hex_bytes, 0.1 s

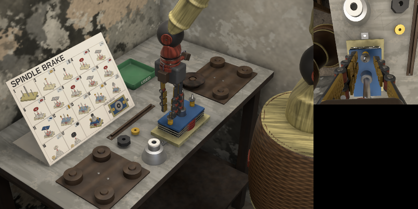R 37 952 1300, 0 100 0, -79 0 61, 34. Base. Camera 1072, 0 58 81, 100 1 0

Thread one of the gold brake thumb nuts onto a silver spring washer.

7E7803742800800800BD8800800800
